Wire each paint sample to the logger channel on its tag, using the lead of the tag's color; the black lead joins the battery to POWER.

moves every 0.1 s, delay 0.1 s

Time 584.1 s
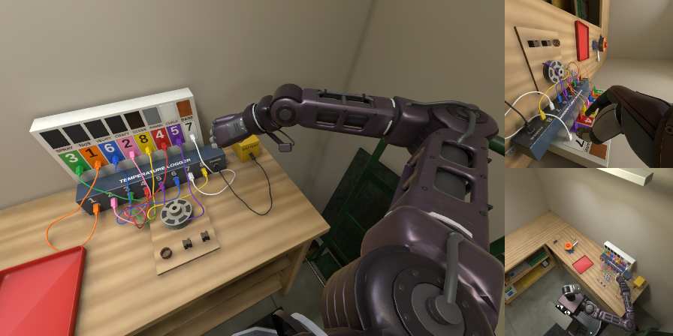C546 R483580351463570562414500449012t512522605i513557605m506536562r491534556l482532550e580550316 E463546

done
